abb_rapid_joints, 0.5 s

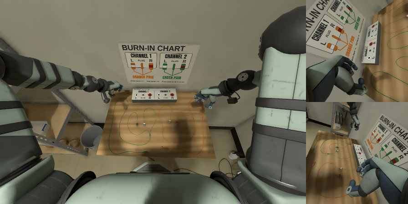R joints 133 -1 -42 112 -70 -20 -40, 416 -233 243, -30 13 -94, 67 73 -12, 17, tips 14 18 90, 14 57 92, 5 37 62, -9 34 56. L joints 130 26 9 107 -6 4 -59, 538 210 172, 7 6 -100, -79 62 -2, 17, tips 13 -18 90, 14 -58 92, 5 -37 63, -9 -34 56. Torso joints 805. Base. Head 0 57. Camera 125 0 724, 54 0 -84, 0 -100 0
T_ROB_R: MoveAbsJ [133.3,-1.3,-41.5,111.7,-70.3,-19.9,-40.0], vmax, fine, tool0;
T_ROB_R: g_MoveTo 16.7;
T_ROB_R: Set_thumb [13.9,17.8,90.4];
T_ROB_R: Set_index [14.2,57.5,91.5];
T_ROB_R: Set_middle [5.2,36.5,62.4];
T_ROB_R: Set_ring [-8.7,33.9,55.9];
T_ROB_L: MoveAbsJ [129.9,26.2,8.6,106.8,-5.8,3.6,-59.4], vmax, fine, tool0;
T_ROB_L: g_MoveTo 16.7;
T_ROB_L: Set_thumb [13.4,-17.8,90.3];
T_ROB_L: Set_index [14.2,-57.5,91.5];
T_ROB_L: Set_middle [5.2,-36.8,62.8];
T_ROB_L: Set_ring [-8.5,-33.8,55.6];
Set_torso [804.8];
Set_base [0.0,0.0,0.0];
Set_head [-0.1,57.2];

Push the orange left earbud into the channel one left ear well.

T_ROB_R: MoveAbsJ [114.4,0.5,-28.5,94.1,-69.9,-21.5,-41.9], vmax, fine, tool0;
T_ROB_R: g_MoveTo 13.2;
T_ROB_R: Set_thumb [13.8,21.5,90.4];
T_ROB_R: Set_index [14.3,54.9,91.4];
T_ROB_R: Set_middle [5.2,36.5,63.2];
T_ROB_R: Set_ring [-8.7,33.9,54.9];
T_ROB_L: MoveAbsJ [112.3,33.4,3.9,91.6,-20.8,-5.7,-81.9], vmax, fine, tool0;
T_ROB_L: g_MoveTo 10.8;
T_ROB_L: Set_thumb [13.9,-20.7,90.3];
T_ROB_L: Set_index [14.3,-56.2,91.4];
T_ROB_L: Set_middle [5.2,-36.8,61.7];
T_ROB_L: Set_ring [-7.5,-33.8,55.6];
Set_torso [802.8];
Set_base [-0.2,0.2,0.0];
